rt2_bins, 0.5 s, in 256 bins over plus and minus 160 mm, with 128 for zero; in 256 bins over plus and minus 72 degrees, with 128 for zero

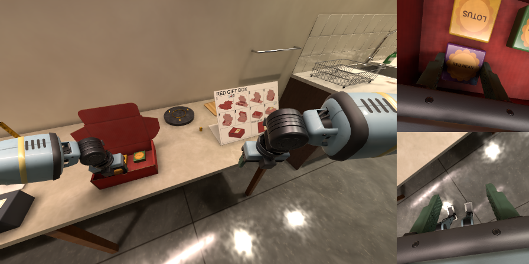R 441 -189 177, 24 0 -97, 0 -100 0, 70. L 504 368 25, 23 6 -97, 29 -96 1, 55. Base. Head 0 42. Camera 173 0 568, 74 0 -67, 0 -100 0

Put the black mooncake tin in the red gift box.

0 128 128 128 128 128 128 93 128 128 128 128 128 128 93 128 128 128 128 128
